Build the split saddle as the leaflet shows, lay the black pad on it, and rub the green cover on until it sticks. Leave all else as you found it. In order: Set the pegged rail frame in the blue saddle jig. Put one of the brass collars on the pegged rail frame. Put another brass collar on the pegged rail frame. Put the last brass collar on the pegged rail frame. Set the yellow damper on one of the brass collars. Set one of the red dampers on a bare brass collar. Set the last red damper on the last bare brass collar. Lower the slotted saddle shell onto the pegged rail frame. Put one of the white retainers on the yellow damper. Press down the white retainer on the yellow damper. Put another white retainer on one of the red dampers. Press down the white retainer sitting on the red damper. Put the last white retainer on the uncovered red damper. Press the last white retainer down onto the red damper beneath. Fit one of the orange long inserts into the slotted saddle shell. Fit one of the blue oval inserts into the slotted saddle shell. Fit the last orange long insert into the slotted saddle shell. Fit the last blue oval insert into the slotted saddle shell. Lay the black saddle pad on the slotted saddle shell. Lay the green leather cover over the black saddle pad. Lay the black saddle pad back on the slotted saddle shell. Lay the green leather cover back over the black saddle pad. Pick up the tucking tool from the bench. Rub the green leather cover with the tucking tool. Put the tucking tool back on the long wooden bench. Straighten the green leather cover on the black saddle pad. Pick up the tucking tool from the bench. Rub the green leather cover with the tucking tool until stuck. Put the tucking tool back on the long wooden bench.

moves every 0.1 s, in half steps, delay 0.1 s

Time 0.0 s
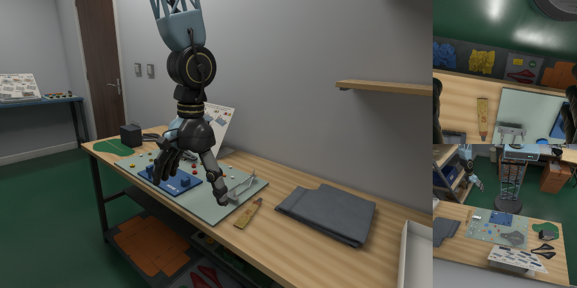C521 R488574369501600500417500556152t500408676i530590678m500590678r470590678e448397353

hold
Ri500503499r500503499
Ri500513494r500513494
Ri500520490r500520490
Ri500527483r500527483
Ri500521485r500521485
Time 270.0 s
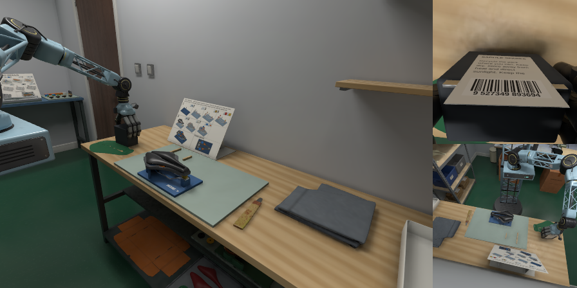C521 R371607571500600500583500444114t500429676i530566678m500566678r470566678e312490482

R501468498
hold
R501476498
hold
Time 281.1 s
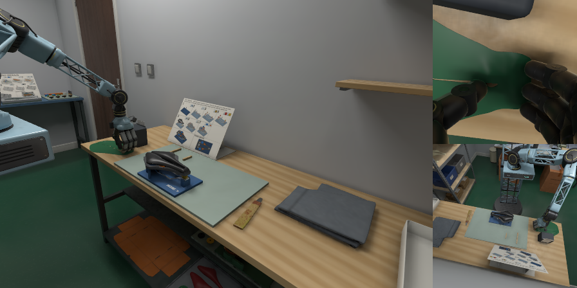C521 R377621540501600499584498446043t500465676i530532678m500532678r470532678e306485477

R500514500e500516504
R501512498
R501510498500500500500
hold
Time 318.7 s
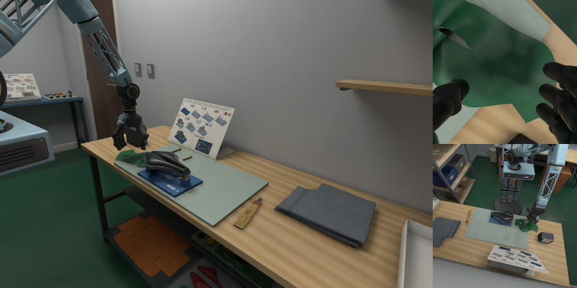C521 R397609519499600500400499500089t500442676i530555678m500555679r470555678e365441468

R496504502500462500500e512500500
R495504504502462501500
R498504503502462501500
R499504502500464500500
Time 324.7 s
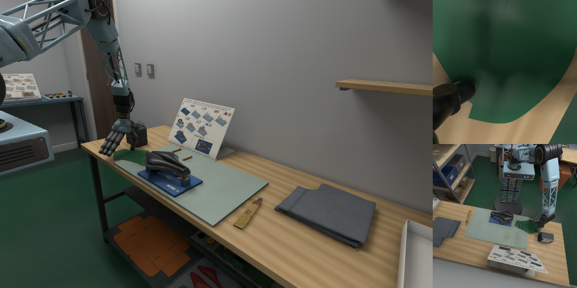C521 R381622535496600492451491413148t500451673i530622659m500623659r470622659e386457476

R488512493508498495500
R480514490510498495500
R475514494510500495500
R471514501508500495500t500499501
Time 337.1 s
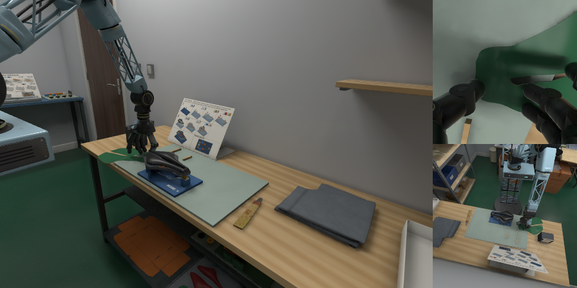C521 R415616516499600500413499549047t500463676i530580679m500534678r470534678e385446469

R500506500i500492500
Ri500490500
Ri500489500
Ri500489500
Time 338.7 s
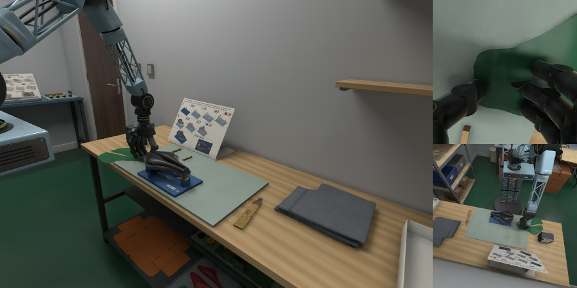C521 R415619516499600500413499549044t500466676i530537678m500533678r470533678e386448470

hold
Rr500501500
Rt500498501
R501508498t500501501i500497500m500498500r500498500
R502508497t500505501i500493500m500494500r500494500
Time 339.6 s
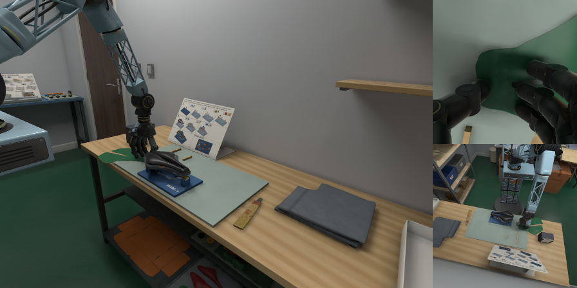C521 R416619515499600500413499550027t500473676i530530679m500523678r470524678e387448470

R509512494t500526490i500482495m500487496r500487496
R505510496t500524490i500484496m500487496r500487496
R507508493t500516493i500488497r500488497
R506506494t500506499i500494499m500495499
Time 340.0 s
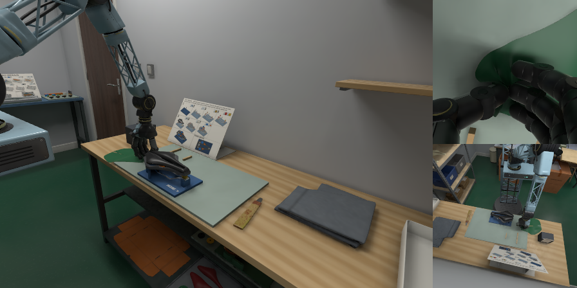C521 R417620514499600501413499549000t500495667i530513674m500514675r470514674e389448469

R505504496t500499503i500499501m500496500r500497501
Rt500494505i500502502m500498501r500502502
Rt500492505i500503503m500498502r500503503
Rt500492504m500499501r500503502
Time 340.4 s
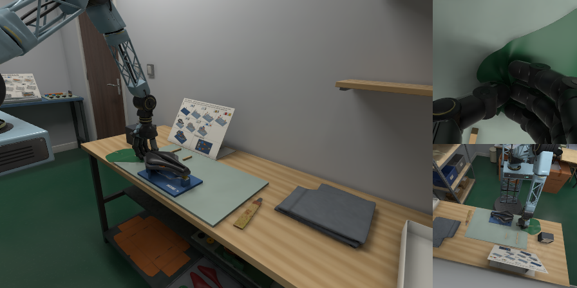C521 R418620514499600501413498549000t500492671i530513676m500515676r470512675e389448469

Rt500493504i500502502
Rm500499501
hold
Rt500496502i500502501r500502502
Rt500494502i500503501m500501501r500503502
R502508497t500490502i500507501m500505501r500507501
R505510496t500487502i500509501m500508501r500511501
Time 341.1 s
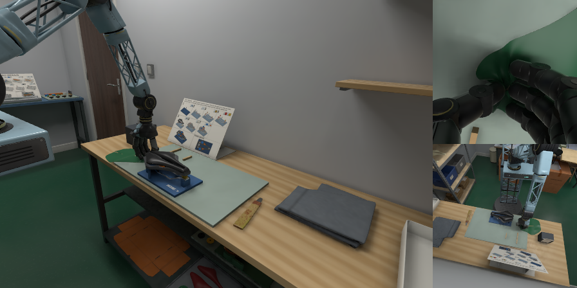C521 R418620514499600501413498549005t500487674i530515677m500515677r470513677e389448469

R506510494t500487502i500509501m500509501r500511501
R506508494t500487502i500508501m500509501r500510501
R505508496t500487503i500508502m500508502r500509502
R504510498t500488503r500508502
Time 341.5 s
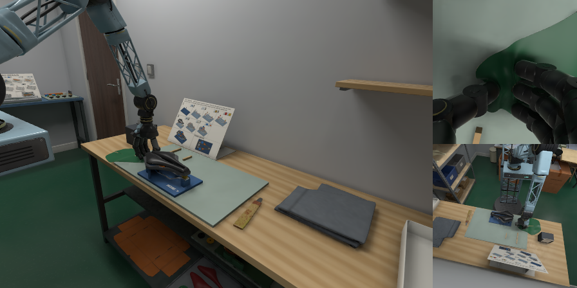C521 R419620513499600501413499549020t500479674i530522677m500522677r470522677e390448469

R502510497t500488503i500506501m500506501
R501510498t500489503m500505501
hold
Rt500498501i500499500m500499500r500501500
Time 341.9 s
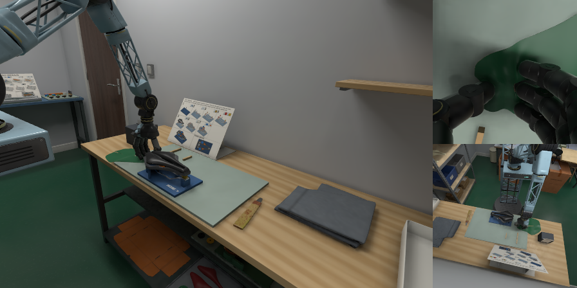C521 R420619513499600501413499549026t500475674i530525678m500525678r470524677e390448469

Rt500503500i500496500m500497500r500498500
Rt500507498i500494499m500495499r500496499
R501504498t500508498m500495499
R501496498t500506499
R501490498t500502500r500499500
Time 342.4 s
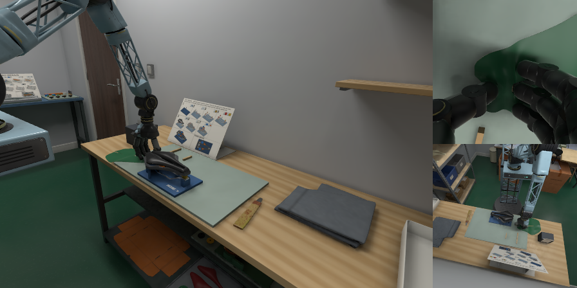C521 R420619513499600500413499549016t500482673i530521677m500521677r470521677e390447468

R501484498t500499501i500499500m500499500
R504488498t500497502m500500501r500500501
R508492495t500492502i500504501m500504501r500504501
Rt500493502m500504501
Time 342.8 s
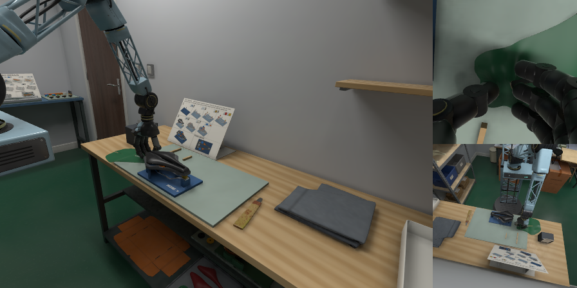C521 R421617512499600500413499549018t500479675i530521677m500521677r470521677e391445467

Rr500503501
hold
hold
Rt500505500i500507500m500507500r500508500
Ri500513502m500513502r500513502
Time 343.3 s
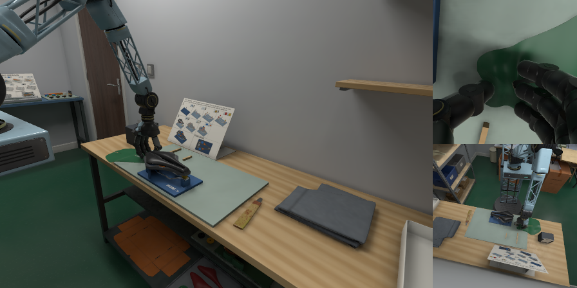C521 R421617512499600500413499549026t500474676i530524678m500524678r470525678e391445467

Ri500516503m500516503r500515502
Ri500516502m500515502r500515501
Ri500514500m500513500r500513500
Ri500512499m500512499r500513499
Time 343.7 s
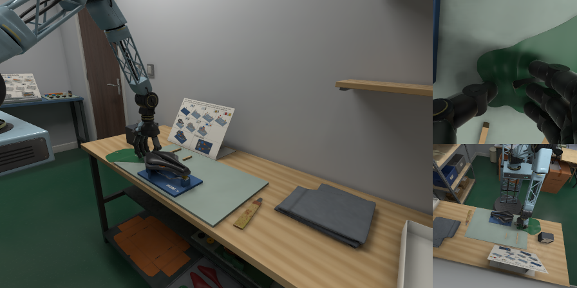C521 R421617512499600500413499549039t500479676i530542680m500541680r470542680e391445467

Ri500512499m500512499r500512499
Ri500512498m500512498r500512498
Ri500510498m500510498r500509498
Ri500506499r500506499
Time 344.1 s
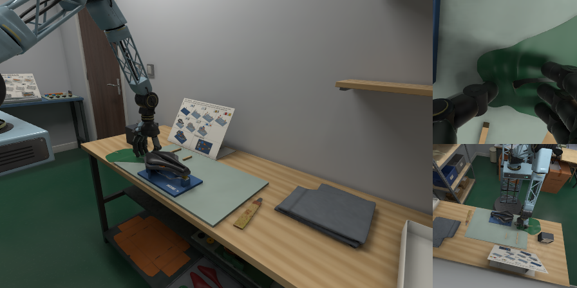C521 R421617512499600500413499549053t500479676i530556679m500556679r470557678e391445467

hold
Rm500501500
R501500498
R505506496499500497500
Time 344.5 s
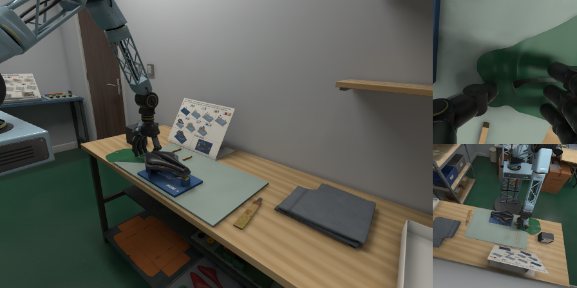C521 R421617512499600500413499549058t500479676i530560678m500560678r470561678e391445467

R509512494498500496500
R505516496
R503516499
R501510498e492508509
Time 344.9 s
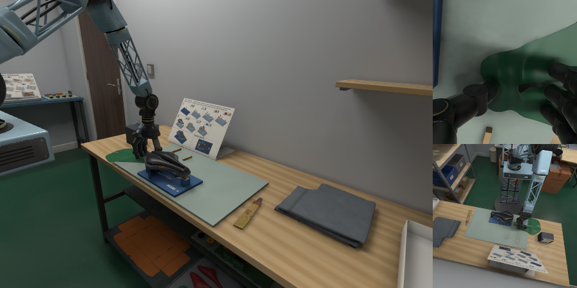C521 R422619511500600500413501549058t500480676i530560678m500560678r470561678e391447468

Re489508510
R500508500
hold
Ri500490500m500490500r500489500
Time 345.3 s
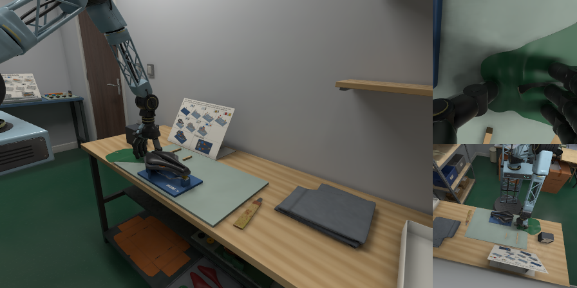C521 R422619511500600500413500549058t500480675i530561678m500561678r470561678e390447469

Ri500484500m500484500r500485500
Ri500486501m500486501r500486501
Ri500488501m500488501r500488501
Ri500488501m500488501r500489501
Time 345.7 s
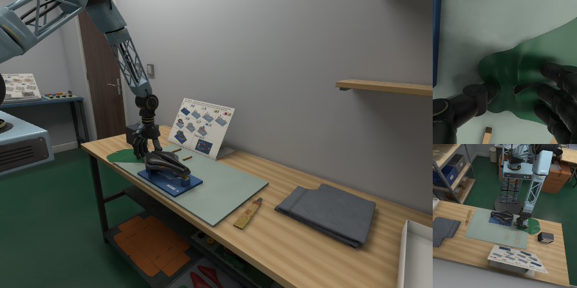C521 R422619511500600500413500549048t500479676i530550679m500550679r470551678e390447469

Ri500487500m500488500r500488501
Ri500487500m500488500r500488500
R505510496i500487500m500488500r500488500
Ri500488500m500488500r500487500
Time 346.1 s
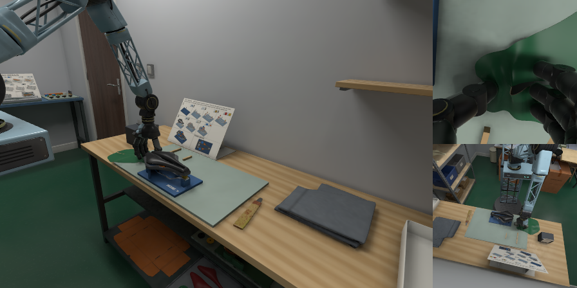C521 R421619511499600501413499549038t500478676i530541679m500539679r470545679e390447468

Ri500488499m500488499r500488500
Ri500487499m500488499r500488500
Ri500487499m500489499r500487499
Ri500489499r500487499
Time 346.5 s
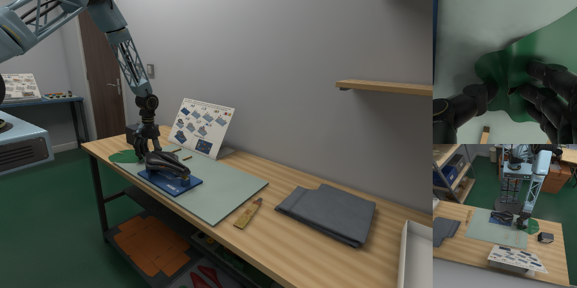C521 R421619511499600501413499549024t500479676i530530679m500526678r470542680e391447468

hold
hold
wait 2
R505508496
hold
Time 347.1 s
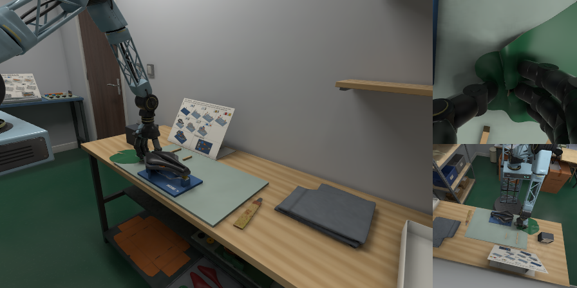C521 R421619511500600502413499549020t500479676i530523678m500522678r470542680e391447468

hold
Ri500493500m500496500
Rr500488500
hold
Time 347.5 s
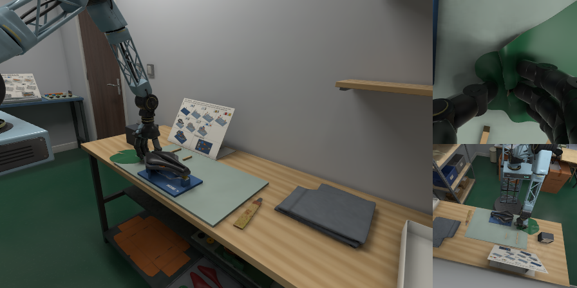C521 R421619511500600501413499549017t500479676i530519679m500520678r470541680e391447468

hold
Rr500487499
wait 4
R508510495t500505498i500496499m500497499r500492497
Rt500511496i500493498m500494498r500489497
R509510494t500515494i500491497m500492497r500486496
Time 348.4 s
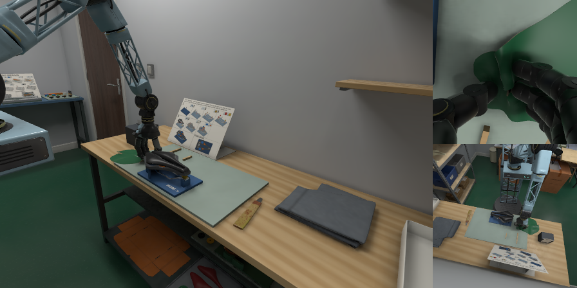C521 R422619511500600501413499549013t500481675i530515678m500518678r470541679e391447468

R509508494i500493497
Rm500495498r500489498
R506506494t500503500i500499500m500496500
R506506494t500500501m500497500r500497500
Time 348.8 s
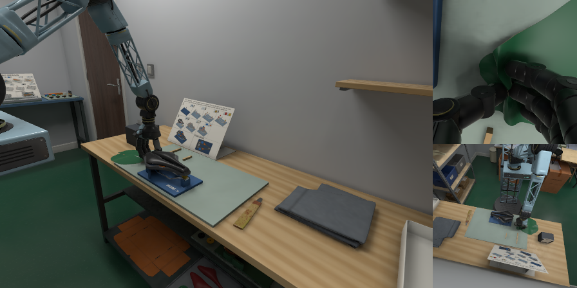C521 R423620511500600500413500549000t500492671i530508675m500515676r470529676e391447469

Rt500498502i500501501r500500501
R505506496t500497502i500501501m500497500r500502501
Rt500496502i500501501
Rt500496502i500501501m500498500r500502501
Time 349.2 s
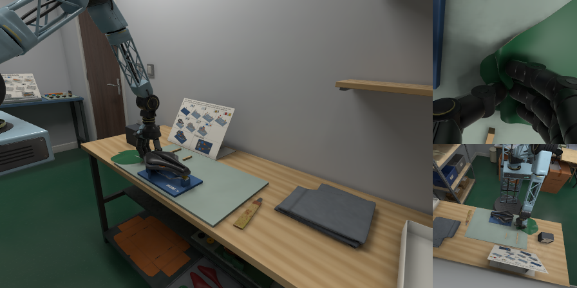C521 R423620510500600500413500549002t500490673i530509676m500515677r470528677e391447469

Ri500501501
Rt500497501i500501501m500498500r500502501
hold
Rt500497501
Rr500502501
hold
Ri500501500m500498500
Rt500510497m500488496
Rt500518492m500485494
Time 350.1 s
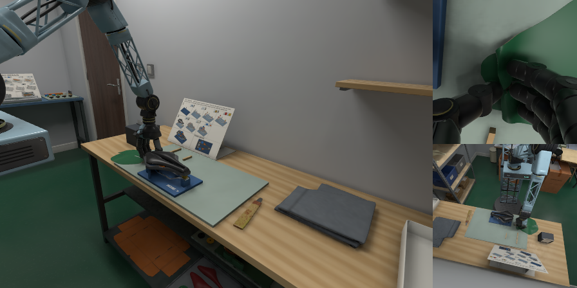C521 R423619510500600500413500549006t500486675i530510677m500516678r470529677e391447469

Rm500485493
Rm500486494
Rm500485493
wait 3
Rt500512493
hold
hold
Rm500485493
R501504498
R501502498
R500500500
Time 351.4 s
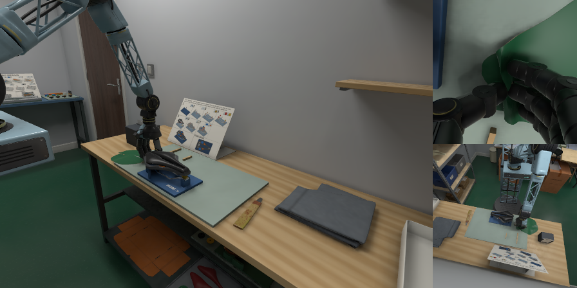C521 R424619510500600500413500549000t500492673i530511677m500513676r470530677e391447468

R500496500
R500492500
R498488499
R497482501
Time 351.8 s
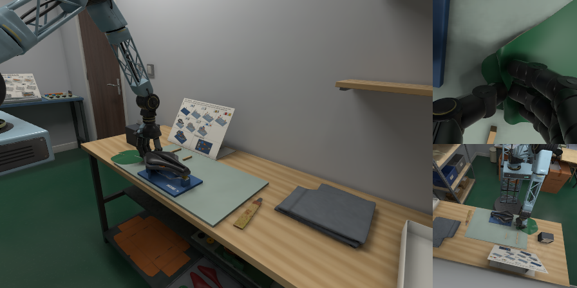C521 R423618510501600500413501549000t500492673i530511677m500513676r470531678e390446468

R496478502
R496472502
R495468504
R492462505
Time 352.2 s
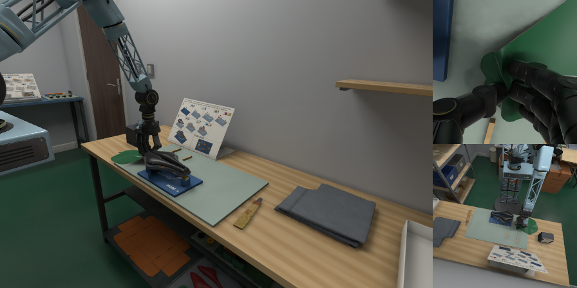C521 R422612511501600500413501549000t500492673i530511677m500513676r470531678e387442466

R491458504
R493466503
R496482502
hold
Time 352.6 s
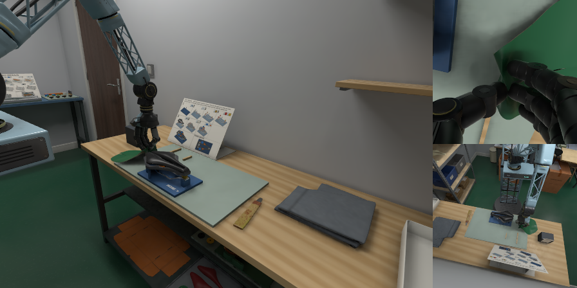C521 R421605512501600500413501549000t500492673i530511677m500513676r470531678e385438463

hold
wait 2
Rr500498500
Rr500493502
hold
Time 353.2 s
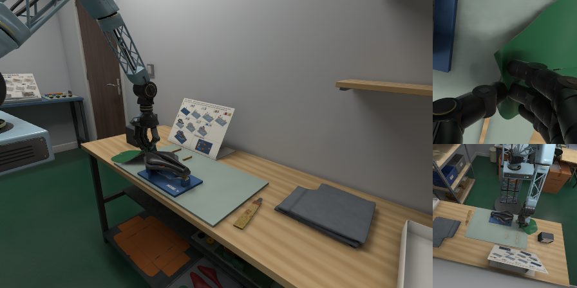C521 R421605512501600499413501549000t500492673i530511677m500513676r470529679e385438463

Rr500492501
Rr500489499
Rr500489498
hold
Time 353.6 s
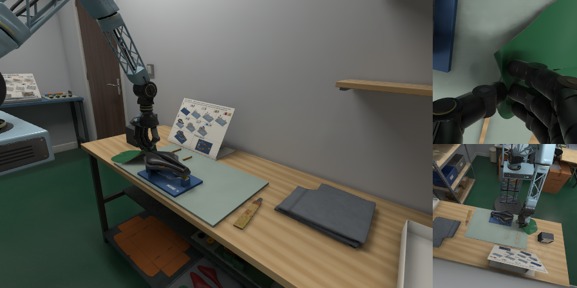C521 R421605512501600499413501549000t500492673i530511677m500513676r470517679e385438463

hold
hold
hold
R499484497500502500500m500485493
R499468494500504500500
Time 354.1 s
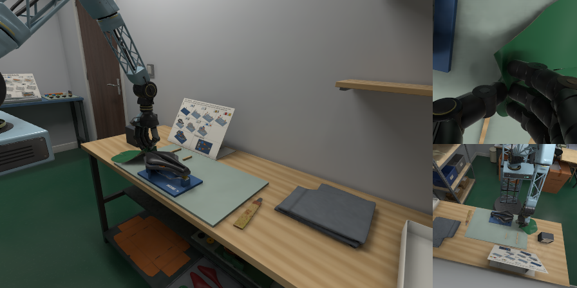C521 R421605511501600499413501549000t500492673i530511677m500513676r470513678e384437462

R498456492500506500500
R498450489500506500500
R498444489500508500500
R496438483500508500500e472462466
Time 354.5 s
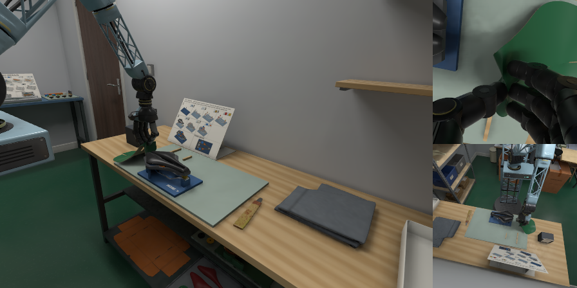C521 R420595510501600500415501553000t500492673i530511677m500513675r470513678e381429456

R497434482500508500500
R500432481500508500500m500485493
R502430478497510501500
R503430476497510501500
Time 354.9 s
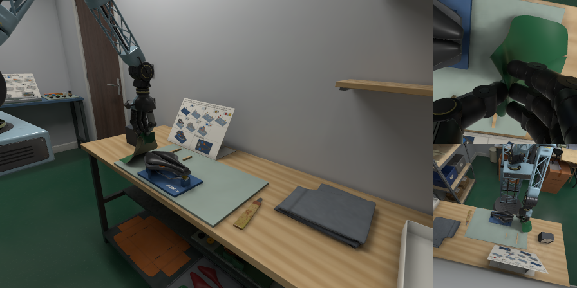C521 R420581506501600500419500558000t500492672i530511677m500514675r470513678e376420446

R502432475499508502500
R504434472499508502500
R507436471500510500500m500485493
R505440473500508500500
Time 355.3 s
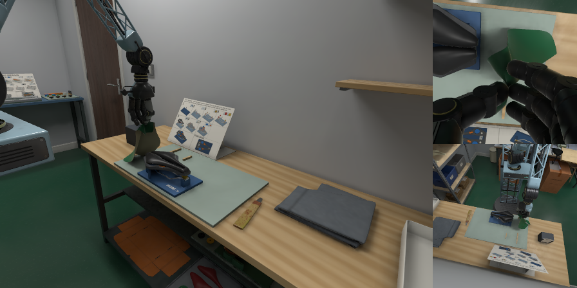C521 R421566500500600500423500564000t500493672i530511677m500514675r470513678e373411434

R506446475e485474460
R508452477497502501500
R505460482
R502468485
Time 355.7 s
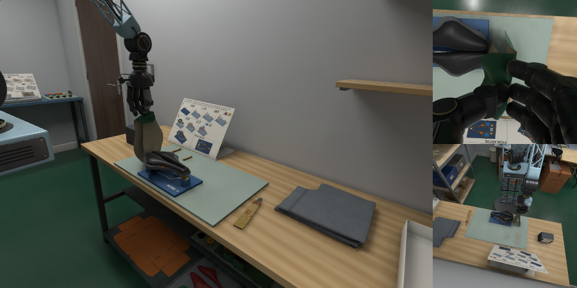C521 R422555494500600500425500566000t500494671i530511677m500514675r470513678e371406426

R504480490
hold
hold
hold
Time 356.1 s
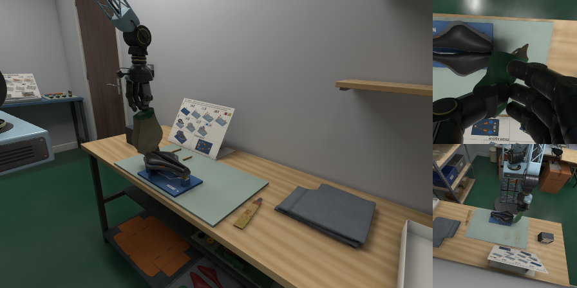C521 R422552493500600500425500566000t500494671i530511677m500514675r470513678e371405424

hold
hold
hold
hold
